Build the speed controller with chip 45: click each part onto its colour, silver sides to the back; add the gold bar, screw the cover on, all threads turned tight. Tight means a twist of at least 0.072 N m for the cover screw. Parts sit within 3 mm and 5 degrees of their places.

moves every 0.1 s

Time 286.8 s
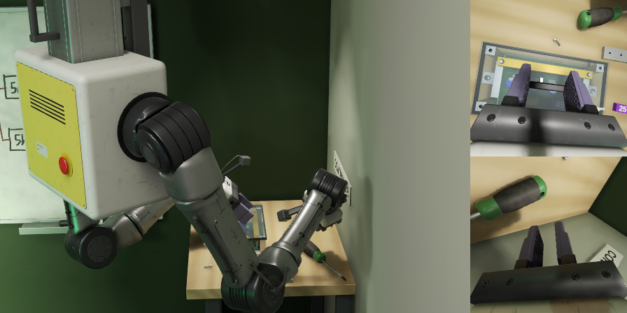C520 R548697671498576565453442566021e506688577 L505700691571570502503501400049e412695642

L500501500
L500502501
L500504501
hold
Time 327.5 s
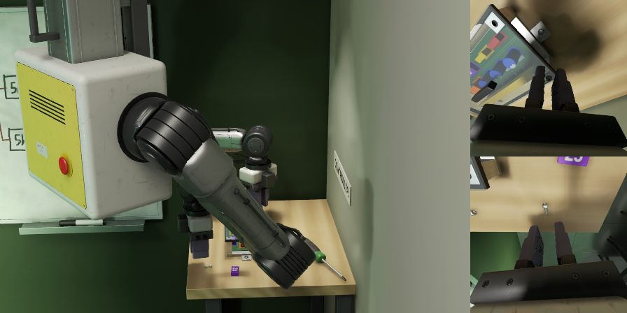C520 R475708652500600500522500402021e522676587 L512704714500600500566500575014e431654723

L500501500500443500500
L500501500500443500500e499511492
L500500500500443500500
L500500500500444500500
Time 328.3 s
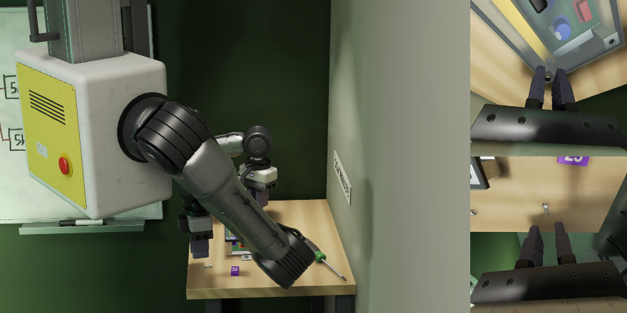C520 R475708652500600500522500402021e522676587 L512704715500600500421500562014e431665714

L500500499500444500500
L500500500500443500500
L500500500500443500500e504513483
L500501500500443500500
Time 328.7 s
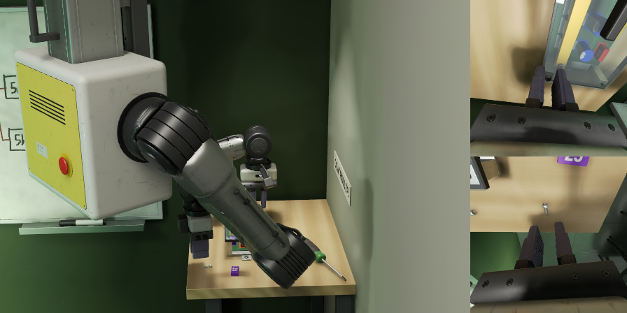C520 R475708652500600500522500402021e522676587 L512704714500600500401500485014e432671706

L500500500500444500500
L500500499500444500500
L500500499501444500500
L500500500501443500500e508510477
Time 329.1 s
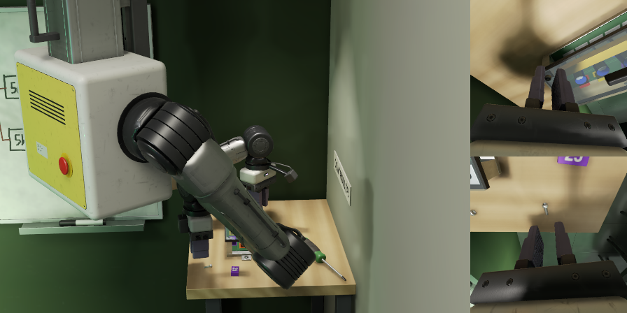C520 R475708652500600500522500402021e522676587 L512704714500600500442500418014e434677697

L501500500500443500500
L500500500500448500486
hold
L500500500501501500500
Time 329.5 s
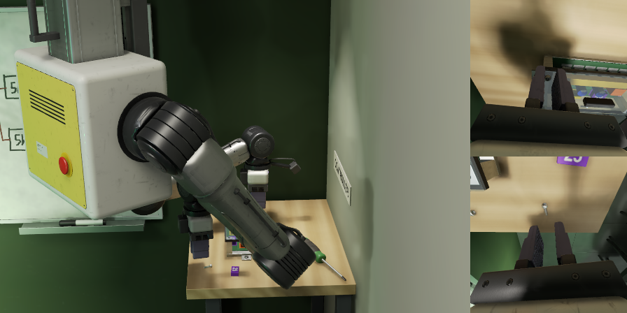C520 R475708652500600500522500402021e522676587 L512704714500600500494500400014e438680688

L500500501501529500500
L500500501500547500500e490491524
L500500500500556500500
L500500500500558500500
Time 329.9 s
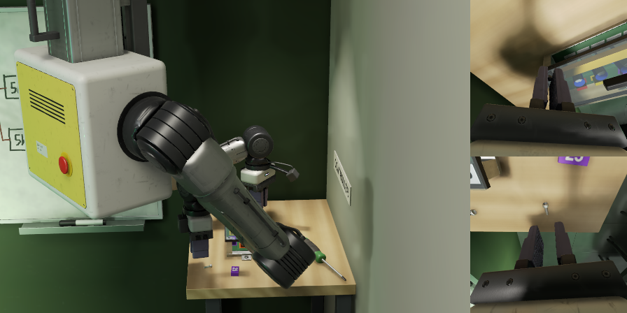C520 R475708652500600500522500402021e522676587 L512704714501600501434501425007e435677696

L500500499500557500500
L500500499500557501500
L500500499500557501500e494485524
L500500499500557501500
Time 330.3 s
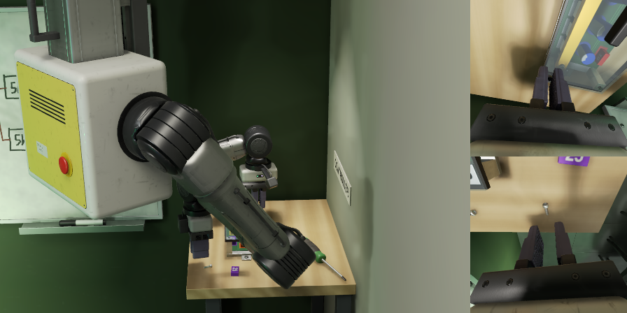C520 R475708652500600500522500402021e522676587 L512704715500600501400500497007e432672705

L500500499500557500500
L499500499500557500500
L499500499500558500500
L499500499500558501500
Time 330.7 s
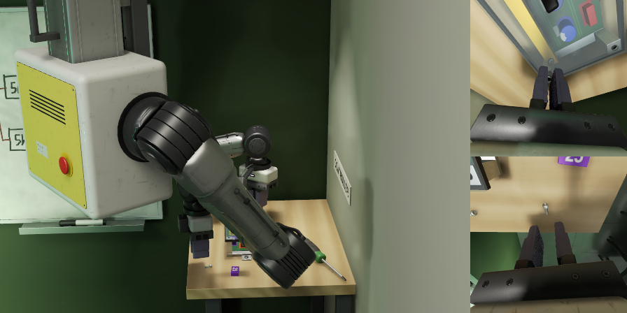C520 R475708652500600500522500402021e522676587 L512704714501600500429500571007e430666713

L499500499500558501500
L500500500500557501500
L500500500500557500500
L500500500500558500500
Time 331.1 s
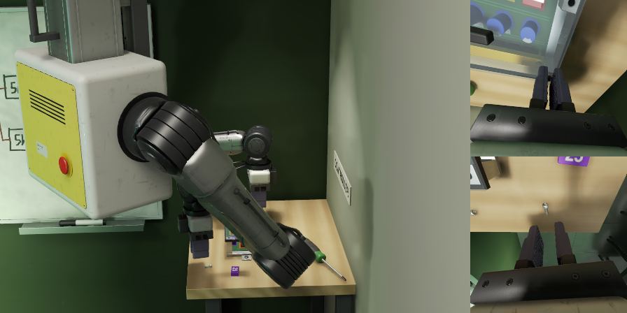C520 R475708652500600500522500402021e522676587 L512704714500600500503500600008e430660719

L500500500500558500500
L500500500500558500500e501483512
L500500500500557500500
L500500499500557500500
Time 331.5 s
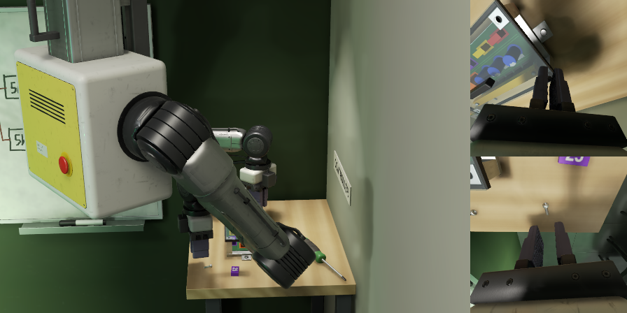C520 R475708652500600500522500402021e522676587 L512704715500600500575500567007e431654723

L500500499500558500500
L500500499500558500500
L500500500500558500500
L499500500500558500500
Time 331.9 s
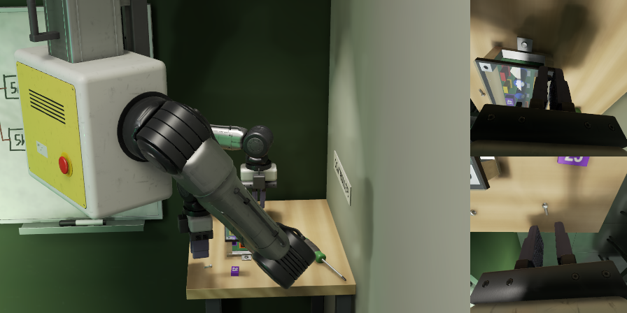C520 R475708652500600500522500402021e522676587 L512704714500600500600500491008e432649726

L499500500500557500500
L500500500500558500500
L500500500500558500500
L500500500500556500500
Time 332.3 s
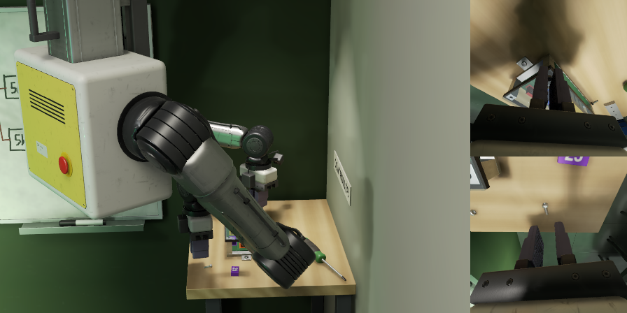C520 R475708652500600500522500402021e522676587 L512704714500600500561500421007e433644728

L499500500500546500500
L500500500500535500500
L500500500500524500500
L500500500500517500500
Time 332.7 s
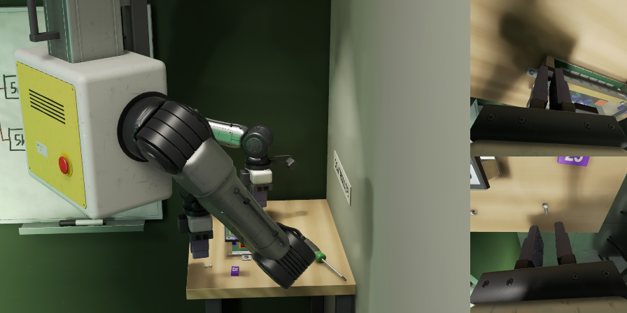C520 R475708652500600500522500402021e522676587 L512704714500600500520500402007e433642729

L500500500500513500500
L500500500500510500500
L500500500500506500500
hold
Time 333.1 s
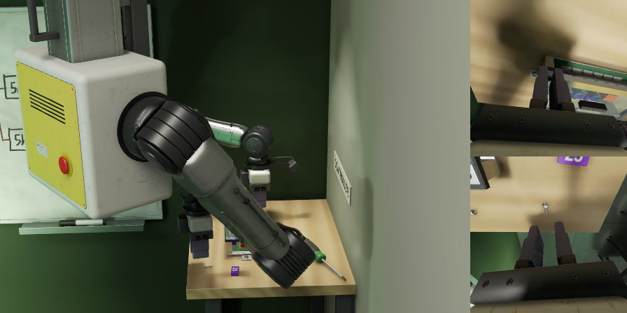C520 R475708652500600500522500402021e522676587 L512704714500600500508500400007e434641730

hold
L500500500500500500510
L500500500500500500509
hold
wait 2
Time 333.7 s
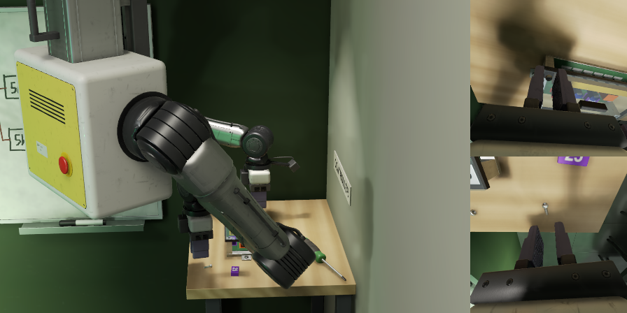C520 R475708652500600500522500402021e522676587 L512704714500600500508500400016e434641730

hold
R500501500
R500504500500501500500 L500498500
R500508500500503500500 L500494500
R500514501500505500500 L500488500
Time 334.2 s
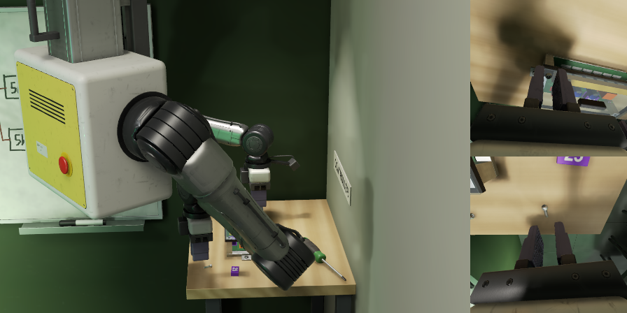C520 R475710652500600500519500402021e521677586 L512702714500600500508500400016e434641730

R500518501500506500500 L500483500
R499517501500504500500 L500483500e500489505
R500514500500503500500 L500487500
R500509500 L500493500
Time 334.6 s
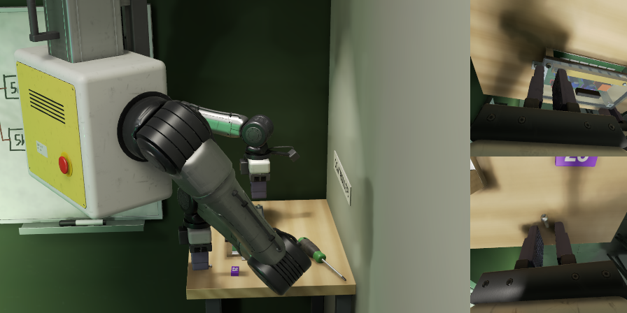C520 R475717653500600500514500401021e519678584 L512696714500600500508500400016e433637732

R500506499
R500503500
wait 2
R500500500500500500480
hold
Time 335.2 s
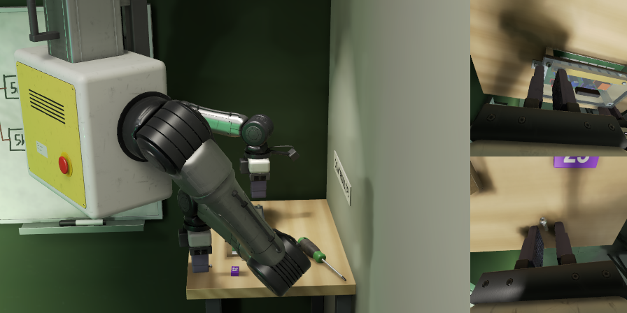C520 R475718652500600500513500401021e519679584 L512696714500600500508500400016e433637732

hold
R500500500
hold
hold
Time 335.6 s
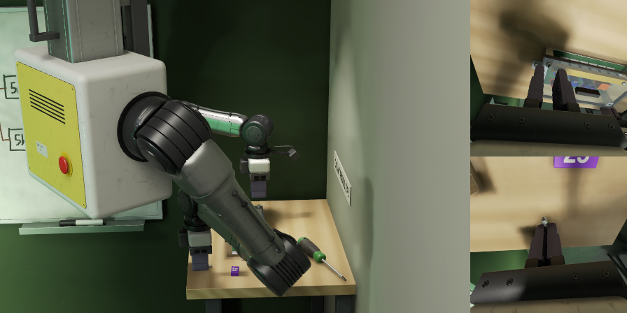C520 R475718652500600500513500401003e519679584 L512696714500600500508500400016e433637732

hold
hold
Le499506498
Le497516494
Le496524490
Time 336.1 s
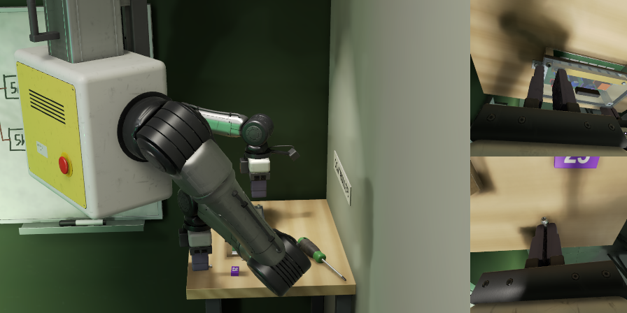C520 R475718653500600500513500401003e519679584 L512696714500600500508500400016e433640731

Le496526488
Le497526487
Le498526485
Le499525484
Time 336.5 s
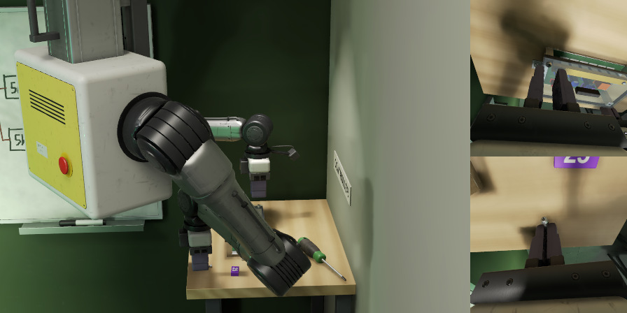C520 R475718653500600500513500401003e519679584 L512696714500600500508500400016e431650725

Le500524483
hold
Le500508494
hold
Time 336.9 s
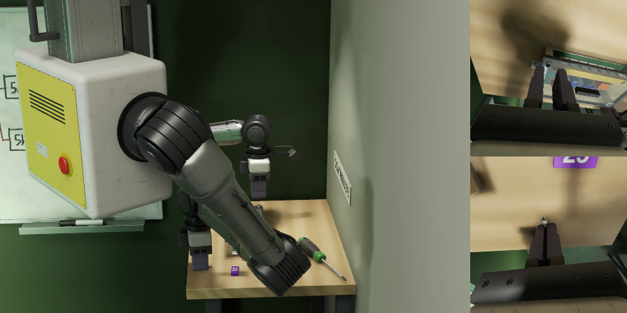C520 R475718652500600500513500401003e519679584 L512696714500600500508500400016e431657721

hold
hold
R500498500
R500494500
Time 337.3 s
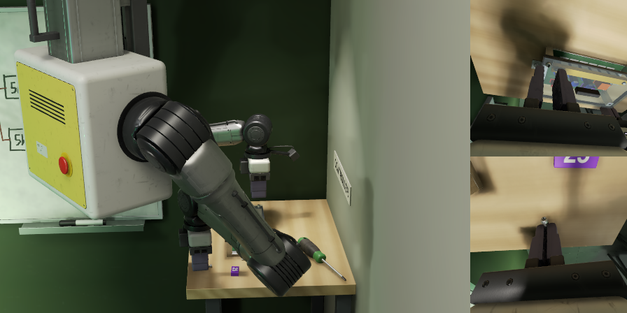C520 R475718652500600500513500401003e519679584 L512696714500600500508500400016e431657720

R501488501501499499500
R502482502502498499500 L500500499500499500505
R505480506507494496500 L498498494499496501500e501496503
R509481511513489493500 L496496487498491504500e502491506
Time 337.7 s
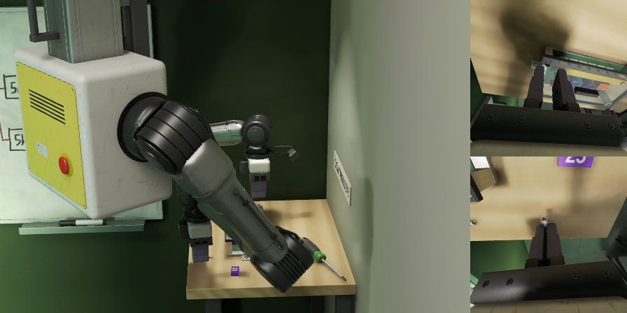C520 R476711654502600505517504402003e521677585 L512696713500600500511500401016e431657721

R513484515519484489500 L492492476497483507500e505487508
R516486518523480486500 L489489466496476510500e508485508
R517487519524479483500 L487487460496472512500e510483507
R517487519523480481500 L486486458496471514500e512482506
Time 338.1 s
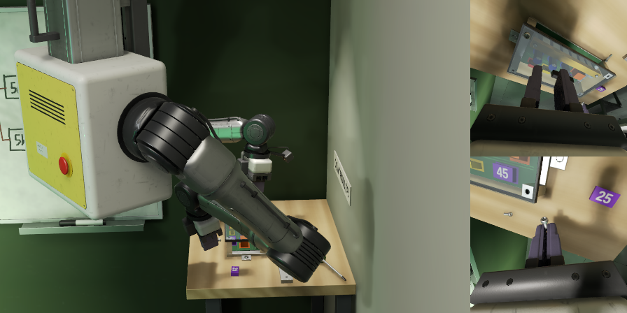C520 R482705660516592536545525414003e530671585 L507692701488599493540499408021e434651724

R517487519523482480500 L485485457498470515500e514481506
R516487518522483478500 L485486457499470516500e516480505
R516486517521485477500 L486486458500472516500e517477505
R514486517519486477500 L488487461500474515500e518477503
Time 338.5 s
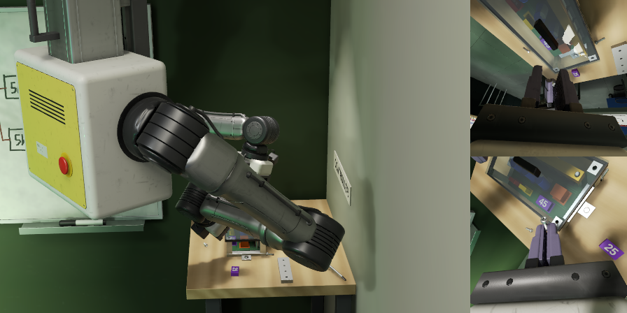C520 R489700668530568567573529438003e537665583 L501686684472595484573510432021e440643726

R511489513514490482500 L490489471501480512500e512486501
R508493508510494487500 L493493481500487508500e507496498
R504497504 L496497490500494505500
R501499501502499498500 L499499496
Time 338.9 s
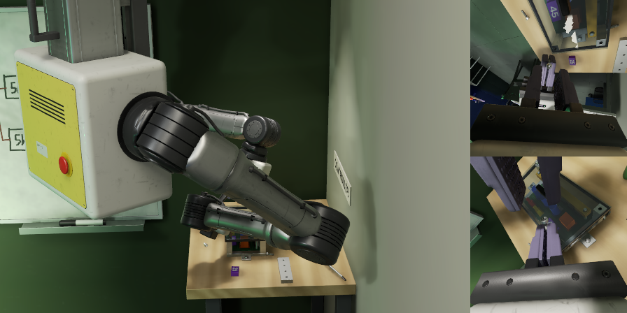C520 R492696671534551579584521450003e539662583 L498683675464591479583521449021e443639726

L501500500500499500500
hold
L500500500
hold
hold
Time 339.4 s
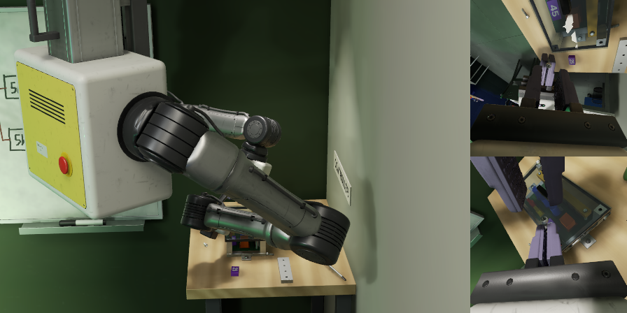C520 R492696672534551579584522450003e539662583 L498683675464591478584521450021e444639726

L498504499
L496509497
L494514495
L494516495
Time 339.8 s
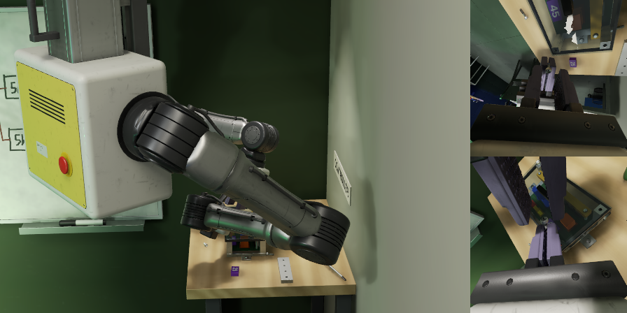C520 R492696672534551579584522450003e539662583 L496687673464591478584521450021e443641725

L495513497
L497508498
L498504499
hold
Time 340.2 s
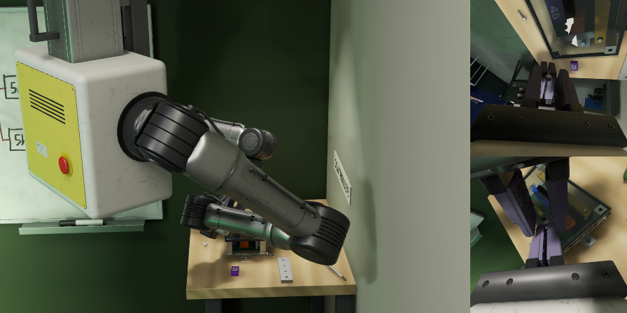C520 R492696672534551579584522450003e539662583 L495690673464591478584521450021e441643725

hold
L500500501501500501479
hold
L500500500500500500500
